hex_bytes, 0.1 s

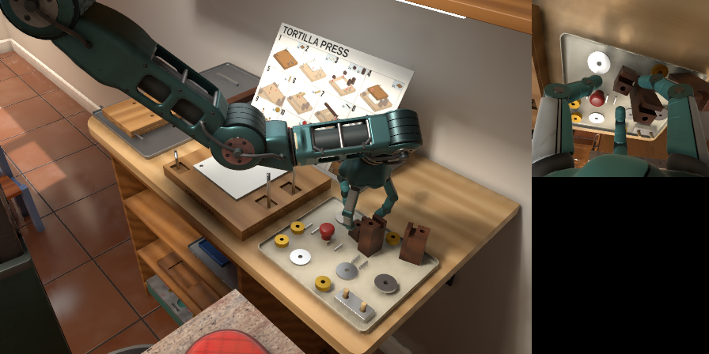R 181 657 732, 0 100 0, 46 0 -89, 61, tips 0 -39 153, 34 19 153, -33 19 153. Base. Camera 723, -1 61 79, 100 1 0

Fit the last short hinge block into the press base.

81C80582E7F67F37A298280080080080080080080F7FD800800800800
